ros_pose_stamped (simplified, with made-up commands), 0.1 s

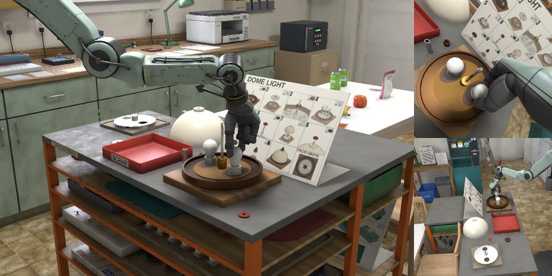R 677 -202 114, -20 -16 -97, 77 58 -26, 22, tips 20 28 149, 20 84 150, 8 54 76, -13 50 69. Base. Camera 147 -1456 606, 32 90 -31, 94 -33 -1
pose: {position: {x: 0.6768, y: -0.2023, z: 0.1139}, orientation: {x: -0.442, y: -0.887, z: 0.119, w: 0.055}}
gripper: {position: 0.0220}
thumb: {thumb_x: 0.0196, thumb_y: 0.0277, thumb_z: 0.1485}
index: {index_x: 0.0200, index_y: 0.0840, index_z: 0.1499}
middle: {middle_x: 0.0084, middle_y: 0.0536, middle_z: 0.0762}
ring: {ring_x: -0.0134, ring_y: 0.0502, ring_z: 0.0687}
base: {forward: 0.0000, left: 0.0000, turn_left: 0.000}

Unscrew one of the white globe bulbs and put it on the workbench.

pose: {position: {x: 0.6761, y: -0.2020, z: 0.1136}, orientation: {x: -0.314, y: -0.940, z: 0.126, w: 0.042}}
gripper: {position: 0.0070}
thumb: {thumb_x: 0.0207, thumb_y: 0.0395, thumb_z: 0.1464}
index: {index_x: 0.0217, index_y: 0.0725, index_z: 0.1475}
middle: {middle_x: 0.0084, middle_y: 0.0537, middle_z: 0.0760}
ring: {ring_x: -0.0134, ring_y: 0.0511, ring_z: 0.0671}
